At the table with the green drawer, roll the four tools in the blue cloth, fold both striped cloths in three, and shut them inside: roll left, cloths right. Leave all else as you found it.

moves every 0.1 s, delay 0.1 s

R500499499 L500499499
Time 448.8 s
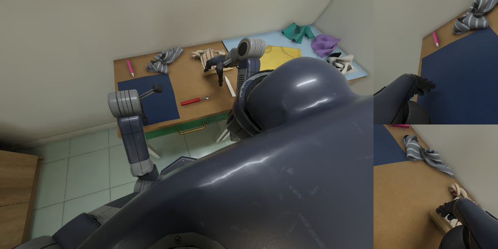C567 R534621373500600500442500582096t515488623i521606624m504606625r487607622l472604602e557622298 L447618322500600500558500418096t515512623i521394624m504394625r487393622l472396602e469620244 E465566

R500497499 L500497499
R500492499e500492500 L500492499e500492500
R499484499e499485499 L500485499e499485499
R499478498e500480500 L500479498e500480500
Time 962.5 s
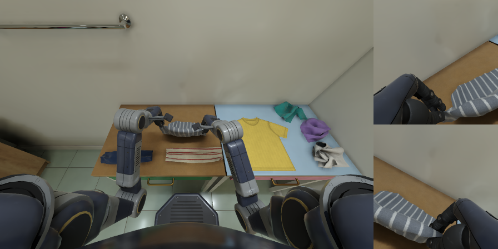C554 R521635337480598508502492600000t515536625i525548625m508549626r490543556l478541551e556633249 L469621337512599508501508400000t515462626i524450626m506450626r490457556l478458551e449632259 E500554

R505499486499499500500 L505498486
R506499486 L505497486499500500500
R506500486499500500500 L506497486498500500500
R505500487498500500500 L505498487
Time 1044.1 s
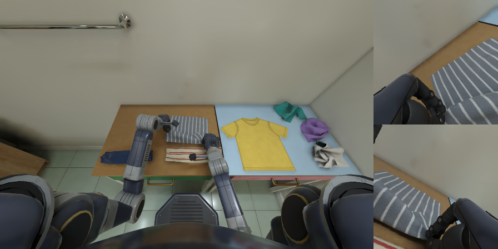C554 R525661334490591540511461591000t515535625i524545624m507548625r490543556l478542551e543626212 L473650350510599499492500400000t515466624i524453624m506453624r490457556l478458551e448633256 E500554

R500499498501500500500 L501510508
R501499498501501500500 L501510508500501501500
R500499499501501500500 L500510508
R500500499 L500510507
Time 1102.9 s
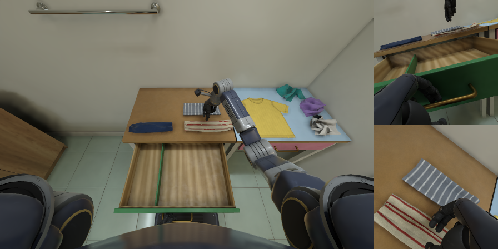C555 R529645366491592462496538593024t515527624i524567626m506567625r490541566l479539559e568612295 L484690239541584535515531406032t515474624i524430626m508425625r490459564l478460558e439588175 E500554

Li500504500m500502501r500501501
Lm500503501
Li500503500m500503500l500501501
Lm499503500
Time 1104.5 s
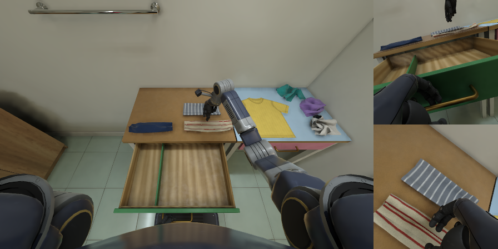C554 R526642367491593463496536593027t515526624i524567626m506567625r490541566l479539559e564610295 L480685239541584534515531406028t515474624i523433625m507430626r490460566l479461560e435584175 E500554

R507499499503500499500 L493484497i501499500e456499509
R507499500503500499500 L493481499501500500500m500501500e452501514
R507500500502501500500 L494480500501499500500e456501517
R508499500503501500500 L495479502501499500500e461502519
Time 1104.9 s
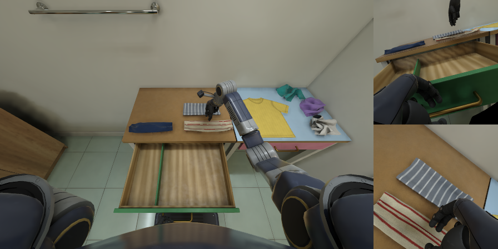C555 R533645366492594467496533594027t515526624i524568626m506568625r490541566l479539559e570614292 L480681237541584535515532406026t515474624i524433625m506433625r490460566l479461560e423585178 E500554

R508499499503500499500 L495478503502500500500e464501520
R508500499502500499500 L496478504502501500500e468501520
R507499499503500500500 L496479507502503500500e470501522
R508499499503500500500 L495480512503506500500e470500525
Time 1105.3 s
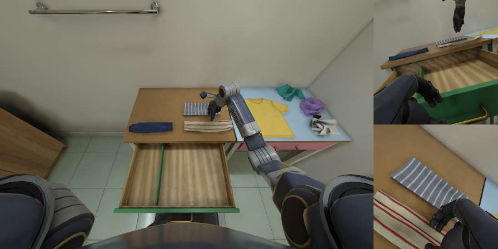C554 R532642368493595470497530595027t515526624i524568626m506568625r490541566l479539559e567613291 L475670239541583537515534407027t515474624i524433625m506433625r490460566l479461560e403582187 E500554

R508499500502500499500 L496481516504509500500e470501529
R507499500503500499500 L500483520505510500500e473503530
R508500500503501499500 L504485523505511499500e479503527
R508500499502501499500 L509489526506512499500e487506522
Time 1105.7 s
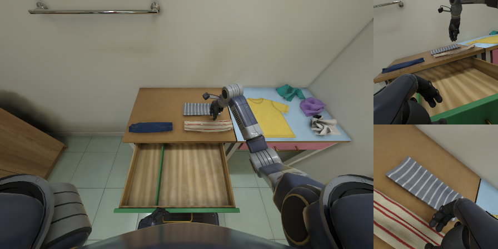C555 R540645367493597475497525597027t515526624i524568626m506568625r490541566l479539559e573617287 L477663246546581536503539408027t515474624i524433625m506433625r490460566l479461560e393585199 E500554

R508499499503500500500 L514493530507512500500e492511519
R508499499503500500500 L517495532507512501500e495515519
R508499499502500499500 L517496533507512501500e497516520
R508499500503500499500 L517496533507511500500e498517521
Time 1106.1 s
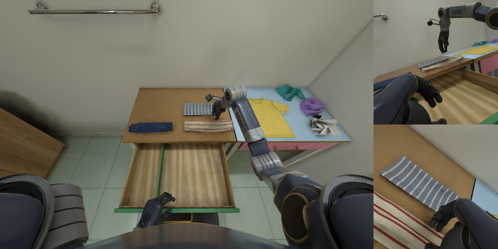C554 R539642368494597478498522598027t515526624i524568626m506568625r490541566l479539559e570615286 L478657258552578534488546412027t515474624i524432625m506433625r490460566l479461560e385587209 E500554

R508500500 L517496533506511500500e499518523
R507501499502500500500 L517496533506511501500
R507501500503500499500 L515495534506510501500
R507501501 L512495535504507503500
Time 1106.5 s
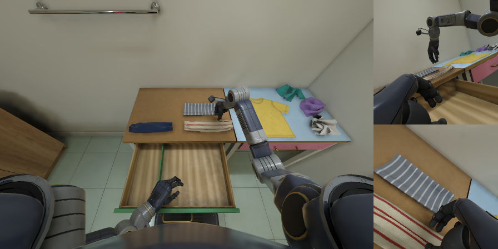C554 R543643369495598482499518598027t515526624i524568626m506568625r490541566l479539559e571617284 L487655275558575531471555422027t515474624i524432625m506433625r490460566l479461560e385595219 E500554

R507501501502500500500 L510495536501504505500
R508501500502500500500 L509495536500502506500
R508502500502500499500 L509494536500502506500
R507502501 L508494536500502506500
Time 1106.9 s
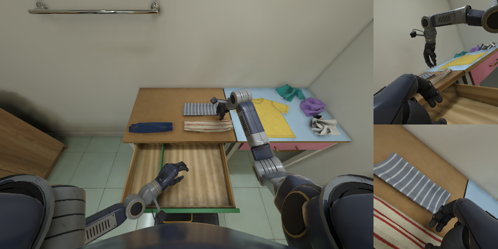C554 R546644369495599485499515599027t515526624i524568626m506568625r490541566l479539559e572617282 L492653291556578529461555426027t515474624i524432625m506433625r490460566l479461560e392604218 E500554

R507502501502500500500 L507494537499501506500
R507502501502500500500 L506494537499501507500
R507502501502500499500 L506495537499501507500
R506502501 L506495537498500507500
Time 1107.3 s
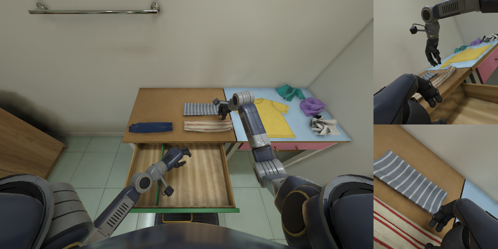C554 R549645370496599488499512599027t515526624i524568626m506568625r490541566l479539559e572618280 L495651307550582527455551427027t515474624i524432625m506433625r490460566l479461560e417618211 E500554

R506502501502500499500 L506495536498499507500
R506502501 L505494535497496508500
R507502500502500500500 L504494534496492509500
R507501501502501500500 L503493534496489509500
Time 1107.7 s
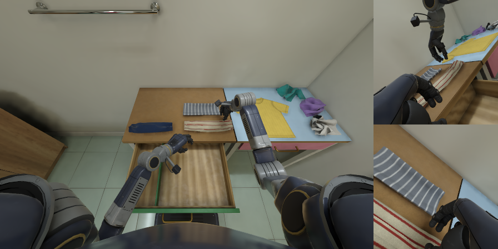C554 R552646371498599490499510600027t515526624i524568626m506568625r490541566l479539559e572619279 L498649325538589524450542424027t515474624i524432625m506433625r490460566l479461560e432628225 E500554

R506501501502500499500 L503493534495488509500
R506502501502500499500 L502493535495488509500
R507502500 L502493535495488509500
R507502500502500500500 L502494534495488509500
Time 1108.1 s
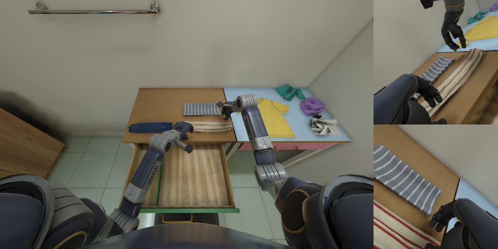C554 R555647372498600493499507600027t515526624i524568626m506568625r490541566l479539559e572619277 L498647339524595522458531414027t515474624i524432625m506433625r490460566l479461560e443632242 E500554

R507502501502500499500 L502495533495488508500
R506502501502500499500 L502497531494488506500
R506501501502500499500 L501501529494488505500
R506502501502500500500 L501504527494488503500
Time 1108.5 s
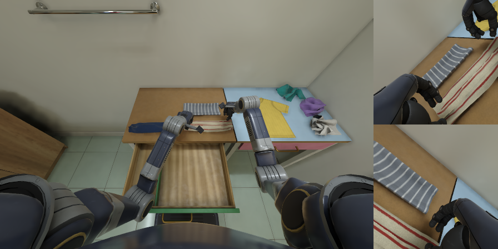C554 R558648373499600496499504600027t515526624i524568626m506568625r490541566l479539559e573620276 L498645356507599515474516405027t515474624i524432625m506433625r490460566l479461560e454629260 E500554

R506502501502500500500 L501505526493488501500
R506501500502500499500 L501506524493489501500e520485526
R505501500 L500506522494490501500e518485523
R503501500 L500503516496493501500
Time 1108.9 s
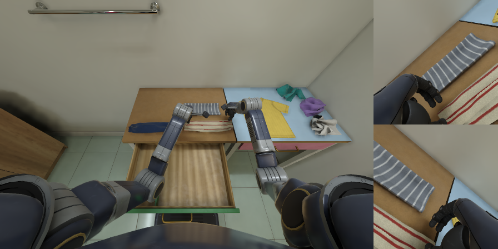C554 R561649373499600498499502600027t515526624i524568626m506568625r490541566l479539559e573621274 L499647367502600506490506401027t515474624i524432625m506433625r490460566l479461560e462623273 E500554

R502500500501500500500 L499501509498495501500
L499500503
L499500500
hold
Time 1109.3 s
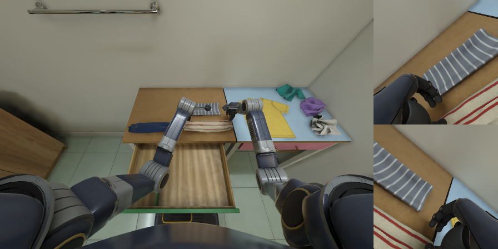C555 R565651376500600500498500600027t515526624i524568626m506568625r490541566l479539559e577622275 L502650374500600500501500400027t515474624i524432625m506433625r490460566l479461560e469621279 E500554

hold
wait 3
L499498499
R498499499
hold
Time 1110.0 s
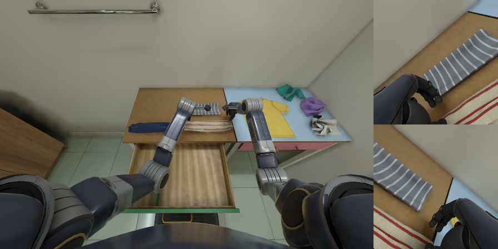C555 R565651376500600500498500600027t515526624i524568626m506568625r490541566l479539559e577622276 L502650374500600500500500400027t515474624i524432625m506433625r490460566l479461560e469621279 E500554

hold
hold
R499501499 L499502499
R499503499 L499504500
R499507499 L499508500
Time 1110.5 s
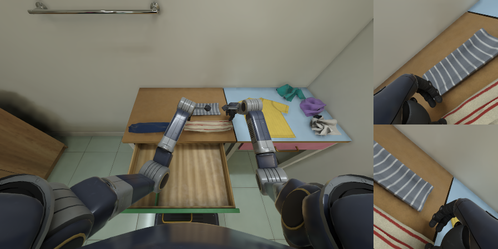C555 R565652376500600500498500600027t515526624i524568626m506568625r490541566l479539559e576622275 L502651374500600500500500400027t515474624i524432625m506433625r490460566l479461560e469621279 E500554

R499510500 L499511500
R498512500 L499514500500499499500
R498512500 L499514501
R499511499 L499513500
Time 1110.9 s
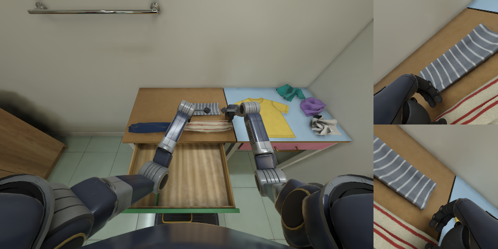C555 R565657376500600500498500600027t515526624i524568626m506568625r490541566l479539559e576623275 L502656375501600500501500400027t515474624i524432625m506433625r490460566l479461560e469621278 E500554

R499509499 L499511500500500500500
R499507499 L499509499
R499507499 L500507499
R499507499 L500507499
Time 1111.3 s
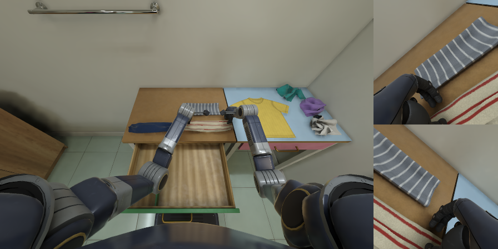C555 R565661376500600500498500600027t515526624i524568626m506568625r490541566l479539559e575624274 L502661375500600500501500400027t515474624i524432625m506433625r490460566l479461560e468622278 E500554

R499506499 L499507499
R499504499 L499505499
R499503499 L499505499
Rt501500500
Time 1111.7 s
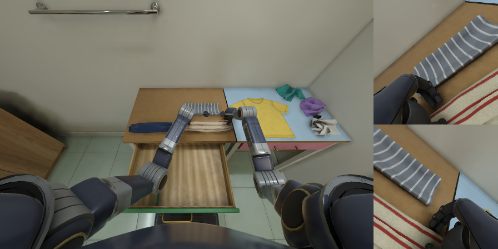C554 R562662375500600500499500600027t514526624i524568626m506568625r490541566l479539559e571623272 L499662374501600500500500400026t515474624i524432625m506433625r490460566l479461560e465621277 E500554

hold
Lt501500501
R500503499
hold
Rt502500501 Lt502499500
Rt501503501i500495500m500496500 Lt501494500i500504500m500504500
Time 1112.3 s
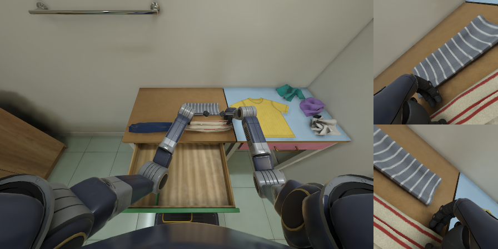C555 R566664374500600500499500600027t514526624i524568626m506568625r490541566l479539559e575625271 L503664374501600500500500400027t514475625i524432625m506433625r490460566l479461560e469623277 E500554

Rt501505500i500494500m500495500 Li500505500m500505500
R499504499t500506500i500494500m500495500 Lt501494500i500505500m500505500
Rt500507500i500494500m500495500 Lt501499499i500505500m500505500
Ri500494500m500495500 Li500505500m500505500
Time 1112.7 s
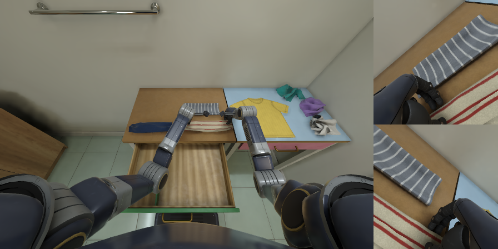C555 R566664374500600500499500600019t514528625i524561626m506562625r490541566l479539559e575625272 L503664374501600500500500400019t514472625i524438625m506438625r490460566l479461560e469623277 E500554

Rt501501500i500494500m500495500 Li500505500m500505500
Rt501500499i499493500m500495500 Li499505500m500505500
Ri499493500m500495500 Lt501500500i499505500m500505500
Ri500493499m500495500 Li500506500m500506500
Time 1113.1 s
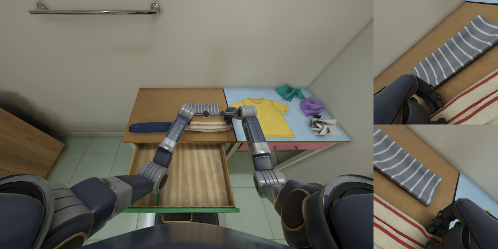C555 R566664374500600500499500600011t514529625i524554626m506556626r490541566l479539559e575625272 L503664374501600500500500400014t514473624i524444626m506444626r490460566l479461560e469623277 E500554

Ri500493498m500494500 Li500506500m500506500
Rm500494499 Li500506499m500506499
Rm500494500 Lt501498500i500503499m500502499
Rt501506499i498496499m500499499 Lt501492499i499503499m499504498r500500499l500499499
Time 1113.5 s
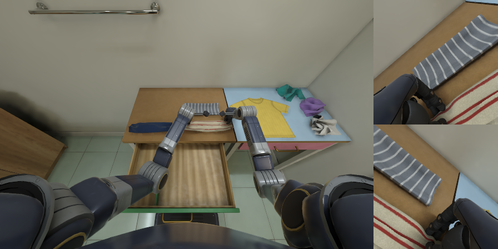C554 R562662375500600500499500600007t514528624i525550626m506550626r490541566l479539559e571622273 L499662375501600500500500400009t515474624i524451625m507449626r490460566l479461560e465620278 E500554

Rt502511498i497494498m500498498r500500497l500501498 Lt501488498i499504499m499506497r500500497l501500497
Rt502514497i497493497m500496497l501500497 Lt501487498l501499497
Rr500500497l501501497 Li499504498m500506497r500500497
Rr500500497l501501497 Lt501489497i499504498m499506497r500500497l501500497
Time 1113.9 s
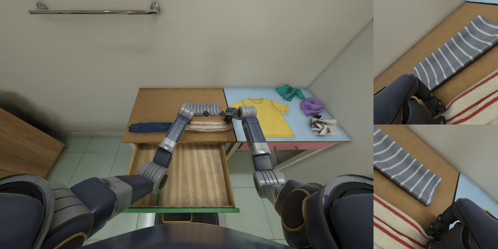C555 R566664374500600500499500600003t514531624i524550625m506549625r490541564l479539558e575625271 L503664374501600500500500400003t515470624i524453625m506450625r490460563l479461557e469623277 E500554

Lt501490498i499503499m499506498l500500498
Rr500500497l500500498 Lr500500497l500500498
Rr500501497l500500498 Lr500500497l500500498
Ri498492497l500500498 Li499503499m500506498l500499498
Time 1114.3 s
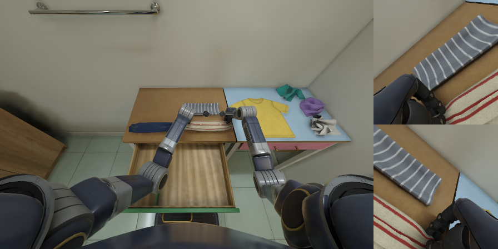C555 R566664374500600500499500600003t514531624i524550626m507549625r490541560l479540554e575625271 L503664374501600500500500400000t515468624i523455624m506453625r490460560l479460554e469623277 E500554

Rr500501497l500501498 Lt501490497r500499498l500499498
Lt501489497l500499498
Rr500501498l500501499 Lr500499499
Rl500501499 Lr499499499l500499499
Rm499496498r500501499
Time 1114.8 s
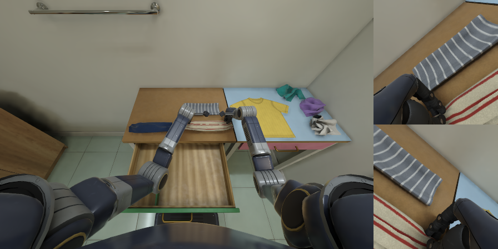C555 R566664374500600500499500600000t514533624i525548625m507548625r490542557l478541552e575625271 L503664374501600500500500400000t515468624i523455624m507453626r490459557l478459552e469623277 E500554

Lr500499499
Lr500498499
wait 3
R500502499 L499504498
R500500499 L499502498499500500500
R501498499499500500500 L499500498
R501495498498500500500 L499496498498500500500
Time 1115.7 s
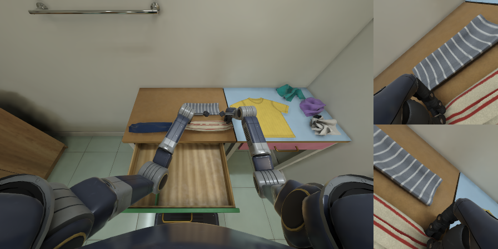C554 R562662375500600500499500600000t514533624i525548625m506548625r490543556l478542551e571623272 L499662375501600500500500400000t515468624i523455624m507453626r490457556l478458551e465620278 E500554

R500492498 L499493497
R499490498499500500500e505496504 L499491498499500500500
R499489497498500500500 L499490497498500500500m499505497
R500489496497500499500 L499489496497500500500
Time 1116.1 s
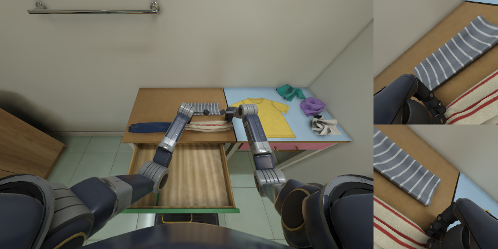C555 R564660376500600497498503600000t514534624i525548625m506548625r490543556l478542551e575623275 L502660374501600497501497400000t516467624i523455624m506454626r490457556l478458551e469621279 E500554

R499489495497500499500 L499489495497500500500
R499488494497500500500 L499488495497500500500
R499488494497500500500 L499489494497500500500
R500490495497500500500 L499490494497500500500
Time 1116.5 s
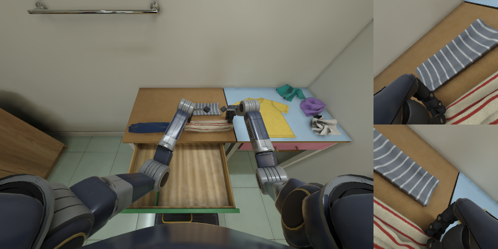C555 R565656374500600494498506600000t514534624i525548625m506548625r490543556l478542551e577622276 L502656373501600493501493400000t515467624i523455624m506454625r490457556l478458551e470620280 E500554

R499492496498500500500 L499492496
R499495498 L499495498499500500500
R499497499499500500500
hold
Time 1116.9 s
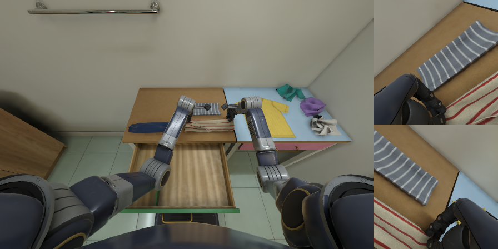C555 R565652372500600490499510599000t514534624i525548625m506548625r490543556l478542551e577621278 L502653371501600490501490401000t515467624i523455624m506454625r490457556l478458551e470619281 E500554

hold
hold
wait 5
R500499498 L499498498
R500497496501500500500 L499497497
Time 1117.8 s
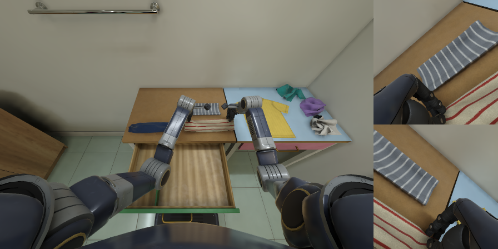C555 R565652372500599489499511599000t514534624i525548625m506548625r490543556l478542551e577620278 L502652371501599490501490401000t515467624i523455624m506454625r490457556l478458551e470619281 E500554

R499495495 L500495495501500500500
R499493494501500500500 L499493493
R499492493 L499493492501500500500
R500492492501500500500 L499493493
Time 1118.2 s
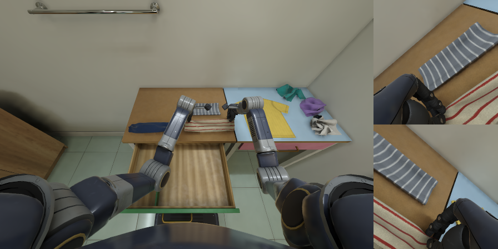C555 R565650370500600491499509600000t514534624i525548625m506548625r490543556l478542551e577621276 L502650369501600491501491400000t515467624i523455624m506454625r490457556l478458551e470620280 E500554

R500492493 L499492493501500500500
R499492493501500500500 L499492493501500500500
R499491492502500500500 L499492493502500500500
R499491492 L499492492502500500500
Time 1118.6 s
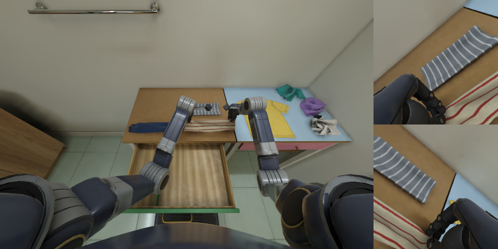C555 R565647367500600492499508600000t514534624i525548625m506548625r490543556l478542551e577622274 L502647367501600493501493400000t515467624i523455624m506454625r490457556l478458551e470621278 E500554

R500492492502500500500 L499492491502500500500
R500492492502500500500 L499492492502500500500
R499492492502500499500 L499492493502500500500
R499492493503500499500 L499492493502500500500
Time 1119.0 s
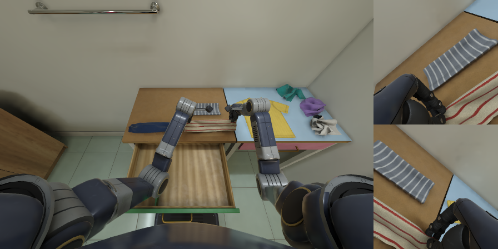C555 R565643364500600496499504600000t514534624i525548625m506548625r490543556l478542551e576624271 L502644363501600496501496400000t515467624i523455624m506454625r490457556l478458551e469623275 E500554

R499493493503500500500 L499493492502500500500
R499493493 L500493492502500500500
R499495494501500500500 L500495495502500500500
R500496496 L499497497
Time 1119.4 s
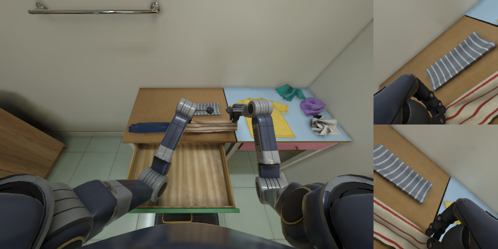C554 R562639360500600499500501600000t514534624i525548625m506548625r490543556l478542551e572624267 L499640360501600499500499400000t515467624i523455624m506454625r490457556l478458551e464623272 E500554

hold
hold
hold
L499499499
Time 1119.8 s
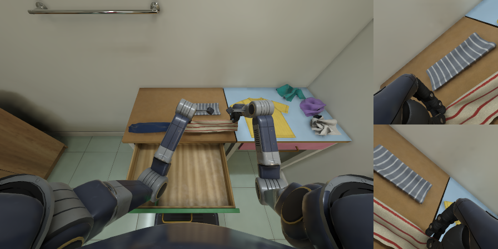C555 R565640361500600499499501600000t514534624i525548625m506548625r490543556l478542551e575626268 L502640360500600500501500400000t515467624i523455624m506454625r490457556l478458551e468624273 E500554

hold
hold
R499499499501500500500
hold
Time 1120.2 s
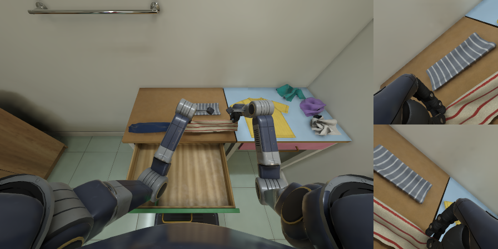C555 R565640361500600500499500600000t514534624i525548625m506548625r490543556l478542551e575626268 L502640360500600500501500400000t515467624i523455624m506454625r490457556l478458551e468624273 E500554

hold
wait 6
R498499496 L498499496
R497498493 L497498492
R495497487 L495498486
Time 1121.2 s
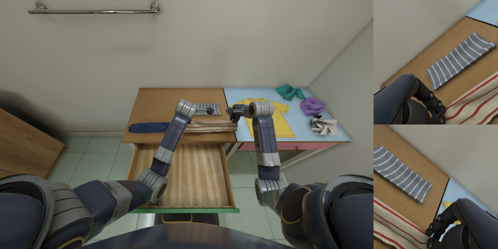C555 R564640360500600500499500600000t514534624i525548625m506548625r490543556l478542551e575626267 L502640359501600500501500400000t515467624i523455624m506454625r490457556l478458551e468624272 E500554

R493497481 L493497482
R492496478 L492496479
R492496478 L492496478
R492497478 L492497478
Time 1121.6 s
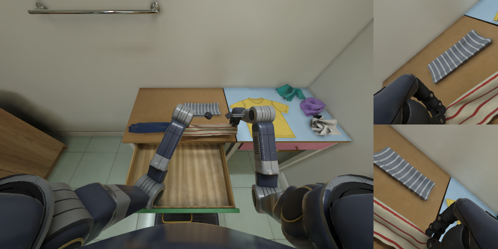C555 R562638353500600501499499600000t514534624i525548625m506548625r490543556l478542551e571628262 L499639352501600500501500400000t515467624i523455624m506454625r490457556l478458551e465627268 E500554

R492498478 L492498478
R492499478 L492499479
R491501479 L491501479
R490503479 L490503479
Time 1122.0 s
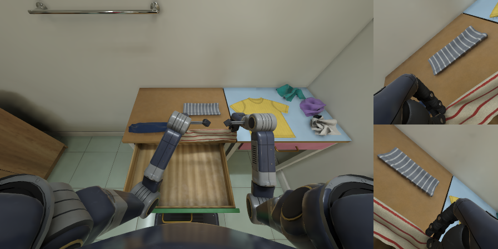C554 R556637342500600501500499600000t514534624i525548625m506548625r490543556l478542551e562630253 L493637341501600500500500400000t515467624i523455624m506454625r490457556l478458551e457628261 E500554

R490504479 L490504478
R490504479 L490504478
R491504479 L490504479
R491504479 L491505480
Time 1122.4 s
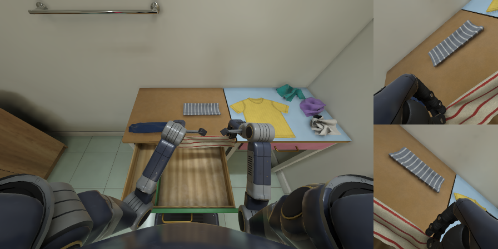C554 R551639333500600500500500600000t514534624i525548625m506548625r490543556l478542551e553631244 L489639332501600500500500400000t515467624i523455624m506454625r490457556l478458551e451631253 E500554

R491504479 L491505479
R491504479 L491504479
R491504479499500500500e472494478 L491504479
R491504480e472492478 L491504480
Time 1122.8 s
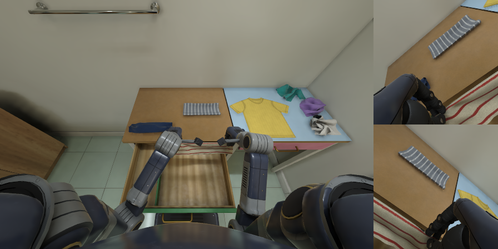C554 R548641323500600500500500600000t514534624i525548625m506548625r490543556l478542551e542631234 L485641323501600500500500400000t515467624i523455624m506454625r490457556l478458551e445632245 E500554

R491504482e476492479 L491504482
R493503486e483493483 L494503486
R497501491e490495490 L496501491
R499500496e496498495
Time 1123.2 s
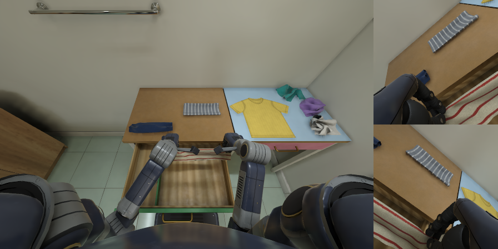C555 R548645316500600500500500600000t514534624i525548625m506548625r490543556l478542551e535630224 L485645315501600500500500400000t515467624i523455624m506454625r490457556l478458551e442634238 E500554

Re499501499 L500500499
R500500499
hold
hold
hold
